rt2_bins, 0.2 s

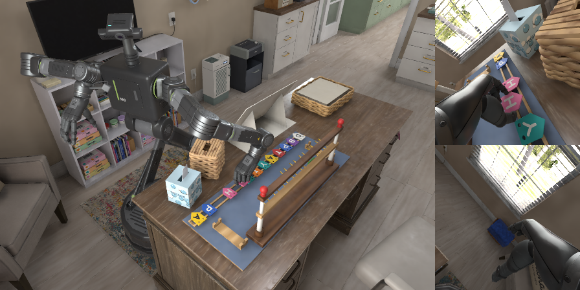R 430 76 1148, 0 0 -100, 100 0 0, 96, tips 15 -12 123, 21 106 124, 4 106 125, -13 107 122, -28 104 102. L 115 601 838, -2 -4 -100, -95 31 1, 25, tips 15 -19 124, 15 -75 125, 6 -43 69, -10 -40 61, -21 -40 55. Base. Camera 1067 950 1838, -70 -35 -62, -43 90 -1

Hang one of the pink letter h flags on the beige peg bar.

0 128 128 128 128 128 128 0 128 128 128 128 128 128 128 128 128 128 128 128 128 128 128 124 151 141 163 116 127 226 128 128 128 128 128 128 128 128 126 128 128 127 128 127 127 128 128 128
